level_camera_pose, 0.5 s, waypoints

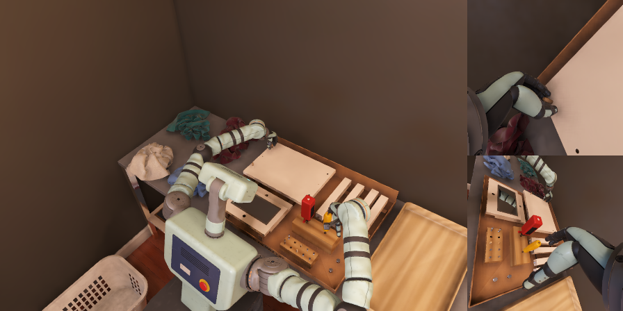R 250 1071 754, 0 100 -1, -7 1 100, 81, tips 13 -10 103, 18 89 104, 3 90 105. L 77 1287 1399, 0 100 1, -65 0 -76, 21, tips 13 -22 104, 17 -56 105, 4 -56 105. Base. Camera 1373, -6 69 72, 100 9 0
R562768438500600499493501600081t500500500i500500500m500500500 L519822600500600501435500424021t500500500i500500500m500500500 B500500500

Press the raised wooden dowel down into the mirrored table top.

L520821601499600500434499425012t500495500i501502501m500505501
